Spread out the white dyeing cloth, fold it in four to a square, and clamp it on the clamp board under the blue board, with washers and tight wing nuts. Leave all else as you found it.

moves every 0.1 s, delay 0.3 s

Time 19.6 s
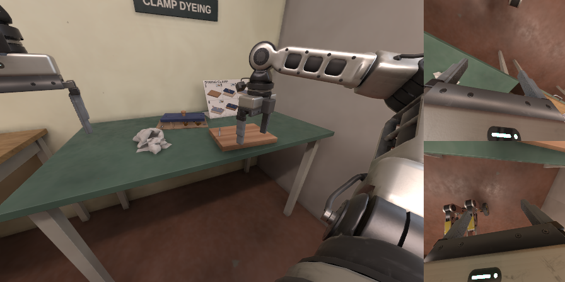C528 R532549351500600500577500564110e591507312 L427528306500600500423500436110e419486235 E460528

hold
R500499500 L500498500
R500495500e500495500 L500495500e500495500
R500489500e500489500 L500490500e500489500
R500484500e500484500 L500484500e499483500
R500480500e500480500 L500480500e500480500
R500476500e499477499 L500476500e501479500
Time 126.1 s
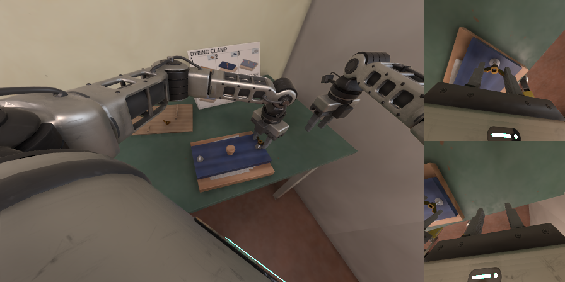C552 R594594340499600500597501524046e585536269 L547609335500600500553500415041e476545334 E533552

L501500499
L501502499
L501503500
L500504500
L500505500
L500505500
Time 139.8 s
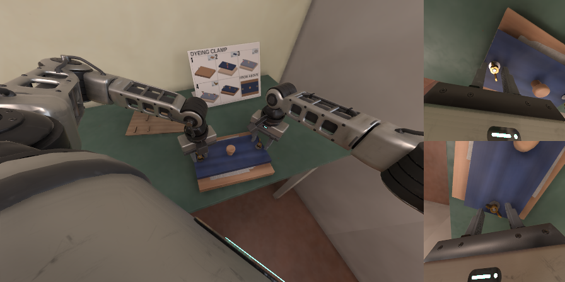C552 R547612334500600500427500568046e578545270 L489614320500600500592500539046e419542328 E533552

hold
R515500505500498500500 L502497515
R528500508500497500500 L505495528500499500500
R530500500500496500500 L513496526500498500500
R523500488500496500500 L521499514500498500500
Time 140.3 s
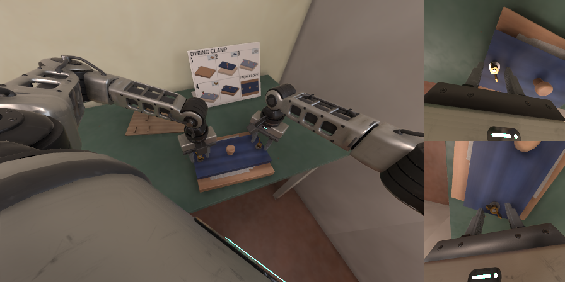C552 R550612335500600500426500567046e578545270 L489613322500600500593500538046e420542329 E533552

R512500478500496500500 L526499499500498500500
R499501472500496500500 L525499485500498500500
R485501475500495500500 L516500474500498500500
R476501483499495500500 L504500470500498500500
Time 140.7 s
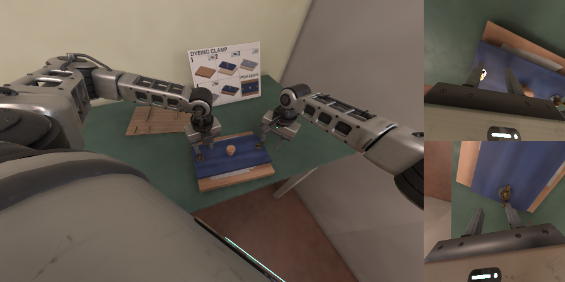C552 R559612333500600500423500563046e587545265 L495612329500600500591500540046e427543332 E533552

R473500496499496500500 L489501474500498500500
R476500511500496500500e481497513 L478501485500498500500
R487500523500495500500 L473501500499498500500e474491491
R499499530500495501500 L474501514499498500500e472488490
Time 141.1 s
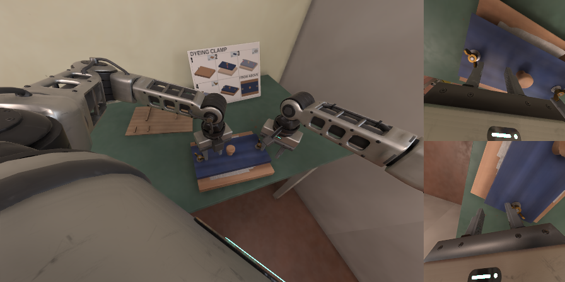C552 R552613324500600500419500558046e588547264 L500612319500600500590500543046e430546333 E533552

R513499529500496501500 L483500526500498500500e481489493
R523500522501496500500 L494501532500498500500
R527500507501496500500 L509500527500498500500
R525500493500496500500 L520500517
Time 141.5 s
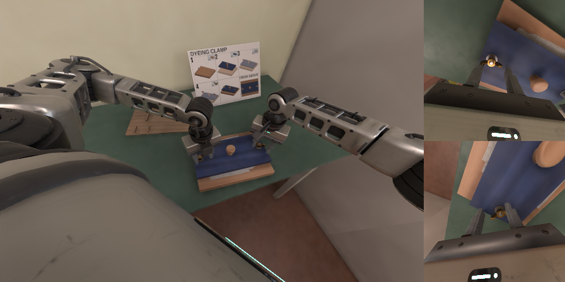C552 R550613335500600499415500552046e578545270 L490612323500600500589500546046e420542329 E533552

R516500480500496499500 L527500501501499500500
R505501472500496499500 L526500487501498500500
R491501472500496500500 L517500475500498500500
R480501478499496500500 L506500470500498500500
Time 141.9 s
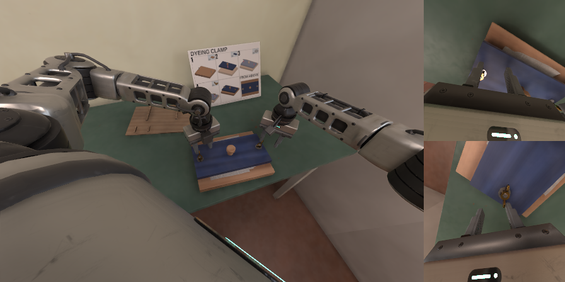C552 R559612333500600500411500547046e584545267 L496613329500600500588500548046e426543331 E533552

R474500492499495500500 L492500474500498500500
R475500507500495500500 L480500483499498500500
R483500520500495501500 L474500498499498500500
R492500529500495501500 L473501512499498500500
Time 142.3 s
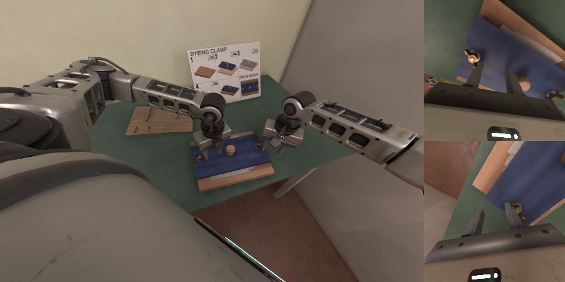C552 R554613325500600500409500542046e588546264 L500613320499600501587500550046e430546333 E533552

R507500531500496500500 L481501524500498500500
R518500526501496500500 L491501531500498500500
R525500512501496500500 L507500527500498500500e506497504
R526500498500496500500 L519499518501498500500e518501509
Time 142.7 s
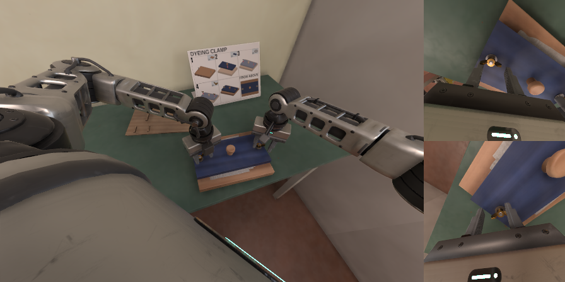C552 R549613334500600499406500535046e577546270 L490613321500600500585500553046e419543329 E533552

R520500483500496500500e528497487 L526499503501498500500e525504511
R511500474500496500500e534497482 L526500490500498500500
R497501471500496499500 L519500477500498500500
R485501474500496499500 L509500471500498500500
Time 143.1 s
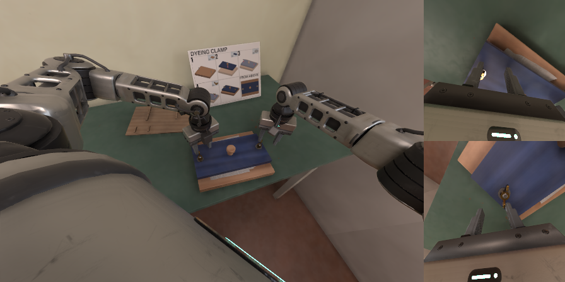C552 R558613337499600500404500529046e582545268 L494613330500600500583500555047e425543331 E533552

R476500486499496500500 L494500473500498500500
R475500502499496501500 L482501482500498500500
R479500517500495501500 L474501496499498500500
R487500527500495500500 L472501509499498500500
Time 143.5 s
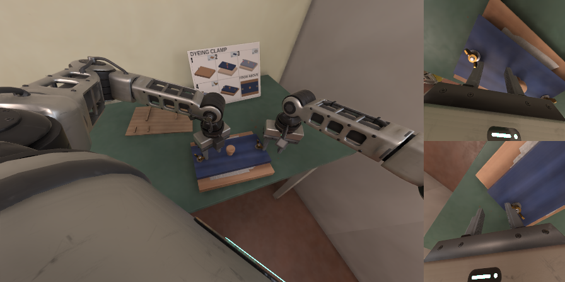C552 R556613326500600500403500524046e588546264 L500613321499600500582500557046e430545333 E533552

R500500531500496500500 L478500522500498500500
R512500529500496500500 L489500530500498500500
R523500517501496500500 L504500528500498500500
R526500503501496500500 L517500520
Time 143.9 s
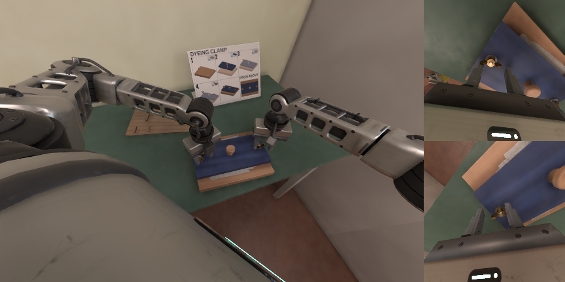C552 R550613336500600499401500516046e577546271 L489613323500600500580500560046e419543329 E533552

R523500488500496500500 L526500506501498500500
R515501476500496500500 L528500492e527505511
R503501470500496500500e534498483 L522500479500498500500
R490501471500496500500 L512500472500498500500
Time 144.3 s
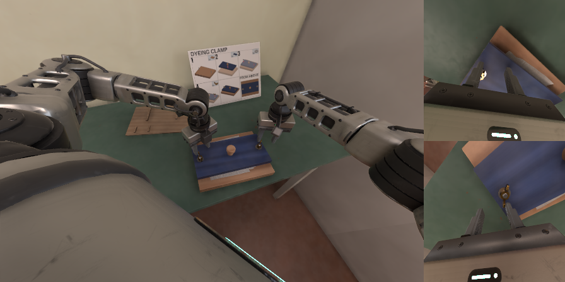C552 R558613338500600500401500510046e578546270 L494613330500600500578500562046e424544331 E533552

R479500483499495500500 L496500472500498500500
R475500497499495500500 L483500481500498500500
R479500513500495500500 L476500496499498500500
R486500522500496500500 L476501508499498500500
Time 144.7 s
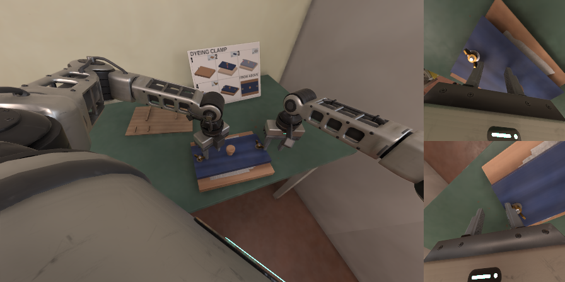C552 R556613328500600500400500504046e588545265 L499613321500600501576500565046e429545333 E533552

R494499518 L484501509
hold
L499500502
hold
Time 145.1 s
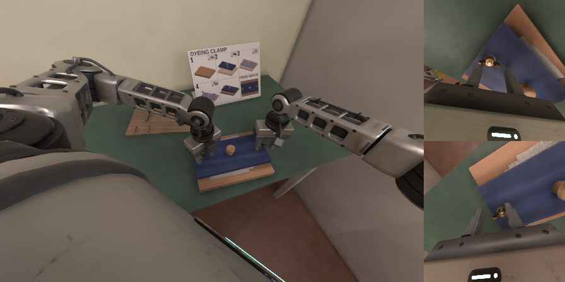C552 R550613334500600500400500499046e579545270 L491613321500600500575500566046e421543329 E533552

hold
hold
R495501501 L497501499
R491502501500500500491 L494501497500500500491
L495501497
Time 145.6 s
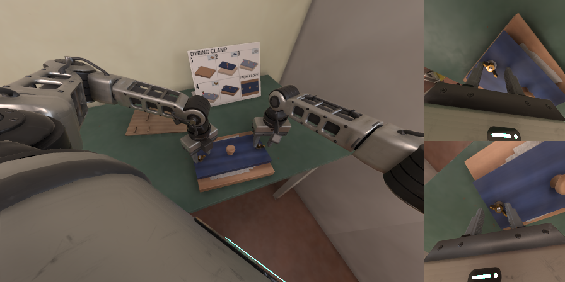C552 R550613334500600500400500499046e579545270 L491614321500600500575500567046e421543329 E533552

R498501500500500500491 L498501498500500500491
L500501499
R500501500500500500491 L500500500500500500491
hold
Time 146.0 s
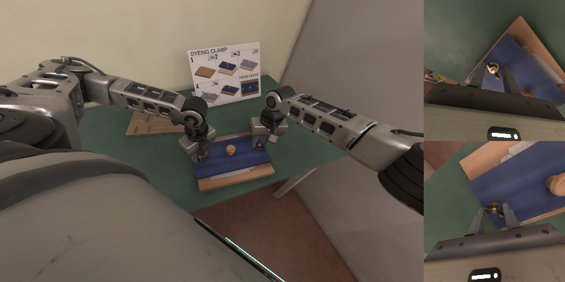C552 R547614335500600500400500498029e577546270 L489614321500600500575500567028e419543328 E533552

R501500500500500500491 L501500500500500500491
hold
R500500500500500500493 L501500500500500500493
hold
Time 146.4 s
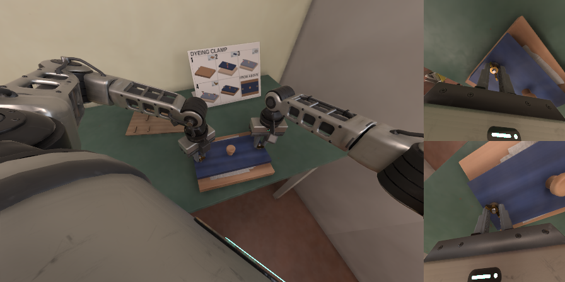C552 R547614335500600500400500498015e577546270 L489614321500600500575500567015e419543328 E533552

R500500500500500500493
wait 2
R500500500500519500500 L501500500500520500500
R500500500500539500500 L501500500500539500500
R500500500500546500500e500500500 L501500500500546500500e502495502
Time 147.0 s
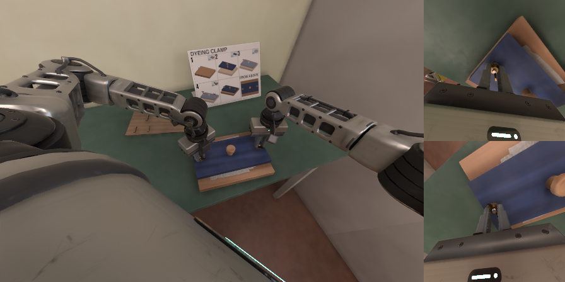C552 R547614335500600500400500498015e577546270 L489614320500600500575500567015e419543328 E533552

R500500500500546500500 L500500500500547500500
R500500500500547500500 L500500500500547500500
R500500500500546500500 L500500500500546500500
R500500500500541500500 L500500500500541500500
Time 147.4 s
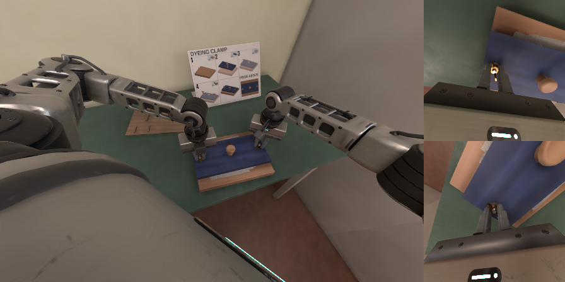C552 R547614334500600500423500564015e577546270 L489614321500600500600500501015e420542329 E533552

R499500501500535500500 L500500500500534500500
R500500501500526500500 L500500501500525500500e501495502
R500500501500492500492 L501500498500493500492
hold
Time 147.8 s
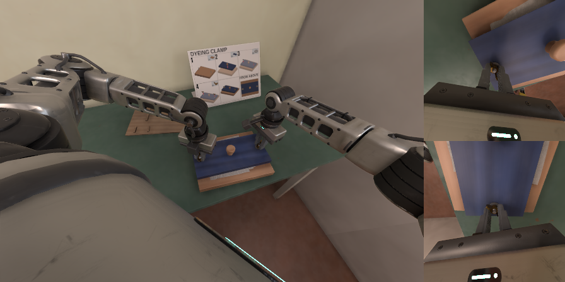C552 R548614334500600499462501592018e577548270 L489614321500600501589500455018e420541329 E533552

hold
R500500502
hold
R500500500500500500493 L500500500500500500493
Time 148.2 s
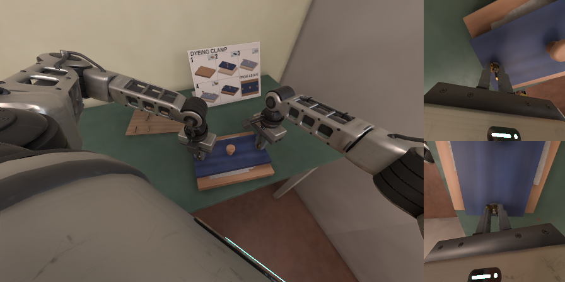C552 R548614334501600499454501589016e577548270 L489614321500600501593501462016e420540329 E533552

hold
hold
hold
R500500500500500500532 L500500500500500500532
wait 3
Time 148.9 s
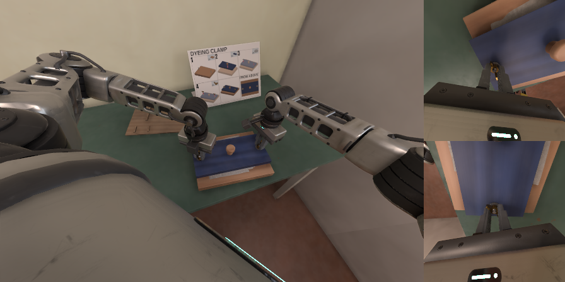C552 R548614334501600499454501589036e577548270 L489614321499600501593501463033e420540329 E533552

R500497500500501500500 L500497500500501500500
R500484501501501500500 L501484498499502500500
R502471502501501500500 L500471497
R508465503 L493466497
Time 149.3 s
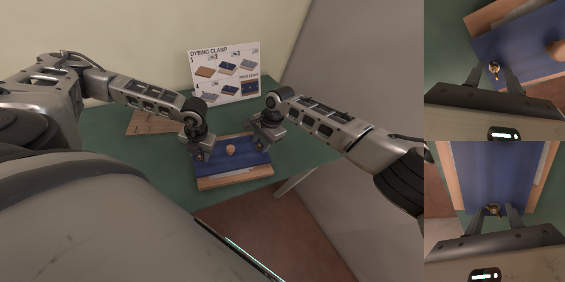C552 R548613334501600499455501589048e577548270 L489613321499600501592501462048e420540329 E533552

R515466504 L485466496
R522467506500500501500 L477467494499500499500
R528468507 L472468493
R531468507501500500500 L469469492499500500500
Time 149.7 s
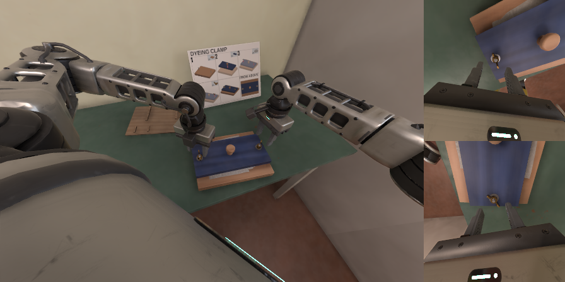C552 R552598335500600500455500589048e581541270 L484598319500600500592500461048e415535327 E533552

R528472507 L472472493
R517483504 L484483496
R505495502 L495495499
hold
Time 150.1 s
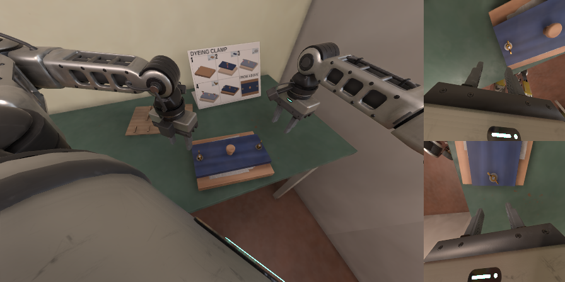C552 R563586338500600501455499590048e585535269 L473586317501600500592499461048e401529316 E533552

hold
hold
hold
hold
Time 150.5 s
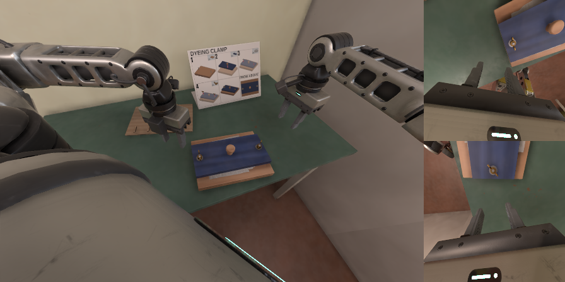C552 R565585339500600501455499589048e584534269 L472585316500600499592499461048e400529315 E533552

hold
hold
hold
hold
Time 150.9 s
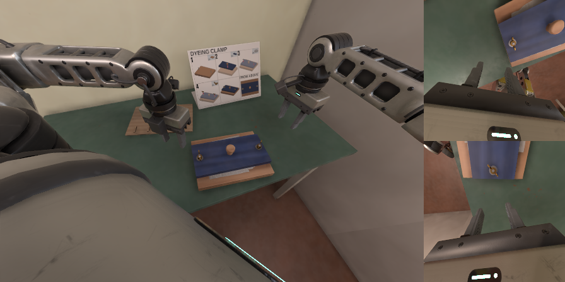C552 R564585339500600501455499589048e584534269 L472585316500600499592499461048e400529315 E533552

hold
hold
hold
hold
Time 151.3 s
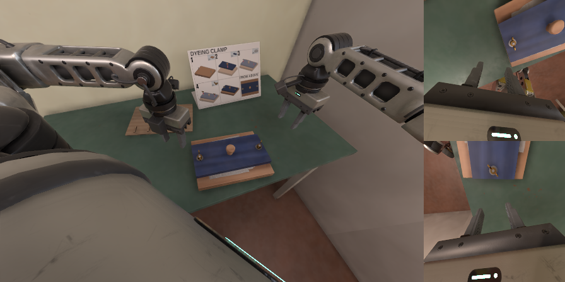C552 R564585339500600501455499589048e584534269 L472585316500600499592499461048e400529315 E533552

done
